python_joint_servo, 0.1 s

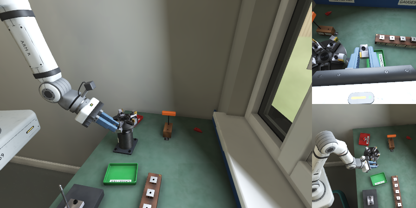R joints -6 23 146 16 -41 -5, 532 13 198, 78 -9 -62, -10 -99 2, 20. Torso joints 569. Base. Camera 624 -466 514, 12 89 -43, 99 -12 2
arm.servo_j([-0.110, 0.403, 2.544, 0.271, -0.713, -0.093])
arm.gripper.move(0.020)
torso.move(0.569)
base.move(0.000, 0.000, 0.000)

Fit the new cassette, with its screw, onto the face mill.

arm.servo_j([-0.231, 0.302, 2.546, 0.442, -0.603, -0.173])
arm.gripper.move(0.000)
base.move(0.000, 0.000, -0.001)
